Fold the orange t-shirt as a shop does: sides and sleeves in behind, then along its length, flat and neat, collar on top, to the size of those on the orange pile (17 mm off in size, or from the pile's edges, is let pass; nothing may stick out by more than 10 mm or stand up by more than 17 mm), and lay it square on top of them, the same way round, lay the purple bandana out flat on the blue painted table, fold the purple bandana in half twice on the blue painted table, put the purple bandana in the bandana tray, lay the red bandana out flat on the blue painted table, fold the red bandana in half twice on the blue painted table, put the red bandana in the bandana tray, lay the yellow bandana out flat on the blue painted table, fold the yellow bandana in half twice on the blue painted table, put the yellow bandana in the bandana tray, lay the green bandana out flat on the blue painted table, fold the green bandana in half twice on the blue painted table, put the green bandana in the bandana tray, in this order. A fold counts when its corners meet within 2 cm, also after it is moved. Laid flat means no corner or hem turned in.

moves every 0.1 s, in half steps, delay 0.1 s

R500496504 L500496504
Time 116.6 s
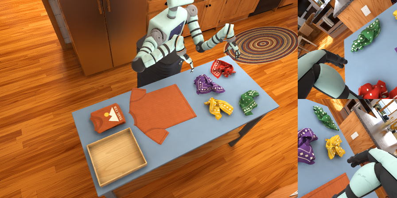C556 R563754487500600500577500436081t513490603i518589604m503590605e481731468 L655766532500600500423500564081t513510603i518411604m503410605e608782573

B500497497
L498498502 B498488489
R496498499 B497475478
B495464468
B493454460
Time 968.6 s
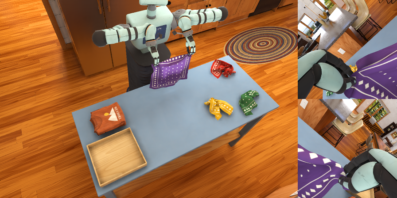C556 R505731470503600492529491405000t514536602i518548604m503548604e428689477 L562732497505600493446508584000t514464603i517451604m504452604e618694555

B499466499
B499476500
B500488500
L507498505
hold
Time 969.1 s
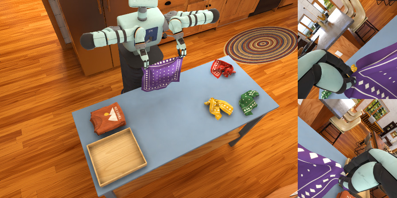C556 R492731465503600492529491405000t514536602i518548604m503548604e414688471 L549732491505600493447508584000t514464603i517451604m504452604e603695548

hold
hold
hold
hold
hold
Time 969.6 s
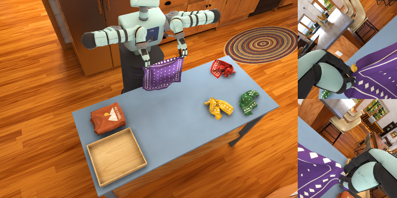C556 R493731465502600492529491405000t514536602i518548604m503548604e413689471 L551732492505600493447508584000t514464603i517451604m504452604e603694548

hold
hold
hold
hold
hold
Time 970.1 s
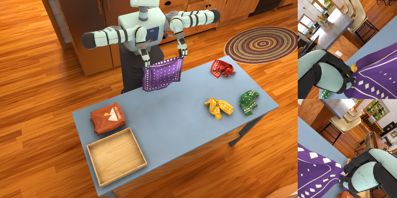C556 R493731465502600492529491405000t514536602i518548604m503548604e413689471 L551732492504600493447508584000t514464603i517451604m504452604e603694548

hold
hold
hold
hold
hold
hold
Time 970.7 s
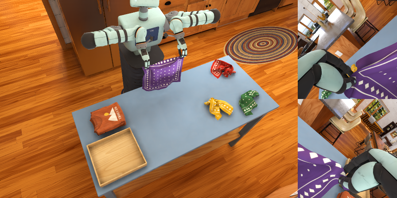C556 R493731465502600492529491405000t514536602i518548604m503548604e413689471 L551732492504600493447508584000t514464603i517451604m504452604e603694548

hold
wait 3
R499500504 L499500504
R497502508502500500500 L497502508502500502500
R496506513504500501500 L496506513504500501500
R494510515506500501500 L494510515504500503500
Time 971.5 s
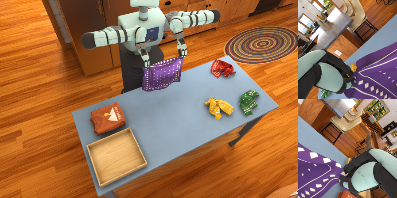C556 R493732466502600492529492405000t514536602i518548604m503548604e413689471 L550732492504600494446507584000t514464603i517451604m504452604e603694548

R492514517506500501500 L492512517504498503500
R492518517506500503500 L490514519506498503500
R492520519508500503500 L490518519509500505500
R492520519508500503500 L492520519507500505500
R492520517508500501500 L492518517506500503500
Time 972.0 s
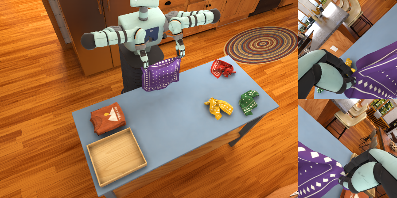C556 R491738470500600500529500404000t514536602i518548604m503548604e413689470 L548738497500600500446500584000t514464603i517451604m504452604e603694548

R494520515506500501500 L492518515506500503500
R493518511506500501500 L494518513504500503500
R497516508 L497516508
R500514504 L499514504502498502500
R500512500 L500512500
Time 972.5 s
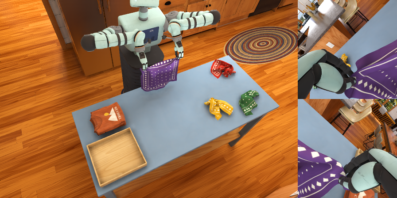C556 R490743473499600505529505404000t514536602i518548604m503548604e412691470 L547743500498600504446495584000t514464603i517451604m504452604e604696548

R502512498 L503512496500500500500
R503512496 L503510494498500498500
R503512494498500500500 L503510494
R505510491 L505512491e505524491
R505512489 L505514491
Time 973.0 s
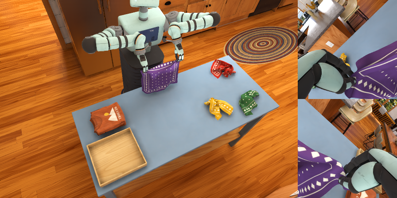C556 R491748471499600504529504404000t514536602i518548604m503548604e413694468 L548747498498600504445495583000t514464603i517451604m504452604e604699546

R507514489498500498500 L505514489498500498500
R507514489 L506514487
R506518487498500498500 L506518487498500498500
R508520483496500499500 L508520485496500499500
R508520481 L510520483496500499500
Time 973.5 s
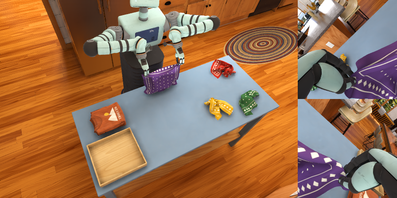C556 R493753467500600503529502404000t514536602i518548604m503548604e415698466 L550752494499600503445497583000t514464603i517451604m504452604e605704544

R510522481496500499500 L510522481496502499500
R511522478494500499500 L509524479496500499500
R511522478494500499500 L511524476496500497500
R511524478496500499500 L511524476496500497500
R511526476496500499500 L511524478496500499500
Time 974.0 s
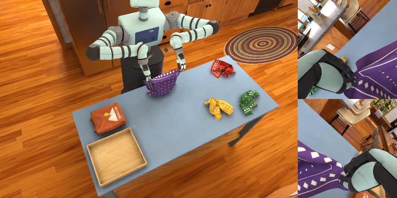C556 R496760460501600499529498404000t514536602i518548604m503548604e417703463 L553760487501600499445501584000t514464603i517451604m504452604e606712542

R511524476 L511524478496500499500
R511524476496500499500 L511524476e501540494
R511524476 L511524476498500498500
R511526476498500498500 L511526476496500499500
R511528476496500499500 L513528476496500497500
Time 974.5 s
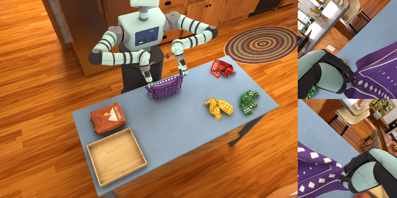C556 R499767453501600496529496404000t514536602i518548604m503548604e420710460 L556767480502600497445504584000t514464603i517451604m504452604e606721540

R513526476496500499500 L513528476
R513526474 L511528474498500498500
R513528474498500498500 L513528474
R513528474496500499500 L513528474496500499500
R513528474 L511526474
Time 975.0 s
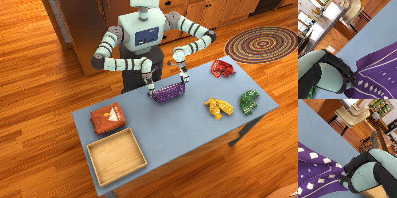C556 R503776445502600494529493405000t514536602i518548604m503548604e422717458 L560776472504600495445506583000t514464603i517451604m504452604e606729539

R513526474498500498500 L513526474
R513526474 L513526474
R513526474498500498500 L513526474498500498500
R511526474 L513526474
R513524474 L511526474
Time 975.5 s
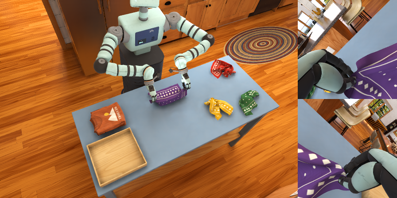C556 R507784437503600492529492405000t514536602i518548604m503548604e425724457 L564784464505600494445508583000t514464603i517451604m504452604e604736538

R513526472498500498500 L513526474498502500500
R513526472 L513526474
R513526474 L513526474496500499500
R513526474498500500500 L515526474
R513522474 L513524474
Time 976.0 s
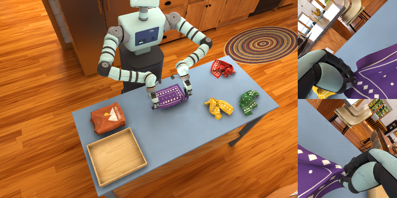C556 R511793429503600491529491405000t514536602i518548604m503548604e429730457 L568792456506600492446510583000t514464603i517451604m504452604e602742536

R513522474 L513522474
R511520474498500498500 L511520474
R511518476 L511518476
R511516476498500498500 L511516476498500498500
R511516476 L511516476
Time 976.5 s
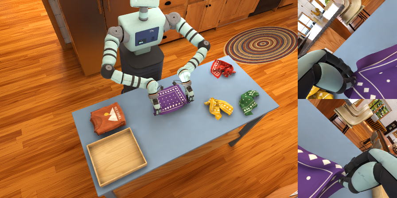C556 R514799421503599490529490405000t514536602i518548604m503548604e434735457 L571799448506600492446510583000t514464603i517451604m504452604e598746533

R511514476496500499500 L513516476496500499500
R513514476 L511514476496500499500
R511512478496500499500 L511512478496500499500
R510510483 L510510481
R506506487 L506506487498500498500
